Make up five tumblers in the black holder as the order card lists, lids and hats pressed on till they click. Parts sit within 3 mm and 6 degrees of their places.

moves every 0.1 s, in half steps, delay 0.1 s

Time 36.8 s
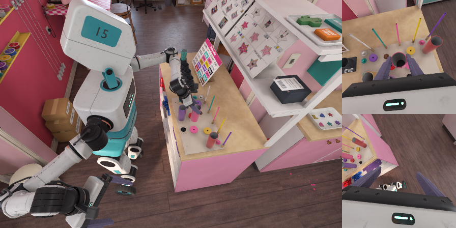C552 R465673281544589515460534415128e379662280 L555709425557582508514500401054e509661492

L508496609500482500500
L508498609501482498500
L507498608503482499500e446496568
L504498609502482501500e446496561
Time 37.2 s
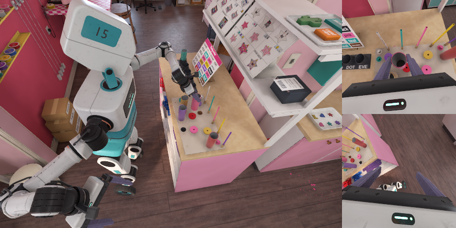C552 R465673281544589515460534415128e379662280 L556709450556582515527500404054e498661509

L504498609500482500500e441500558
L501498609500482500500e437498553
L498498610500482500500
L495496608502482501500
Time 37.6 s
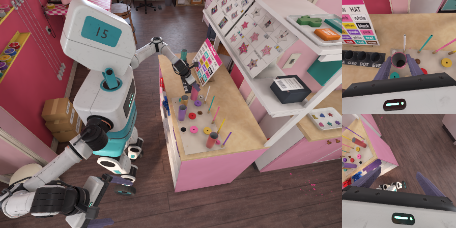C552 R465673281544589515460534415128e379662280 L556708475553582522540500408054e485661522

L489496607502482501500
L483496608501482498500
L479494608501482498500
L475494606500484500500
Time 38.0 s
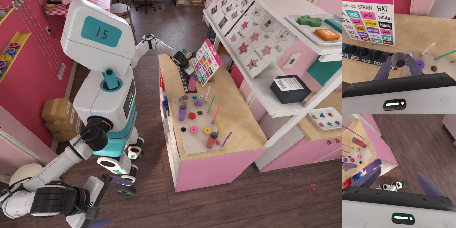C552 R465673281544589515460534415128e379662280 L553708499549582529552500414054e470661531

L475496606500484500500
L478498605502486501500
L482498607502486501500
L482500607500486500500
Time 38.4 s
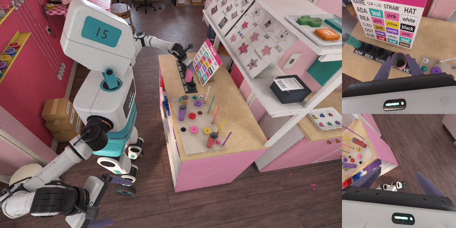C552 R465673281544589515460534415128e379662280 L548707523545582535561500421054e455661536

L483500606501486498500
L483500606501486498500
L483502606500486500500
L485502598502486501500
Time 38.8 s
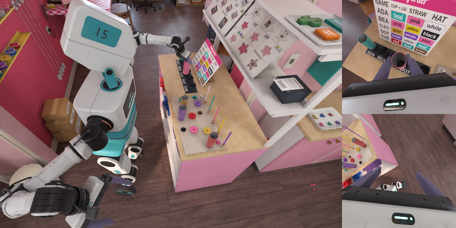C552 R465673281544589515460534415128e379662280 L544707547541582539569500428054e444661538

L488500581503488499500
L493498552
L497498521
L500500504500498500500
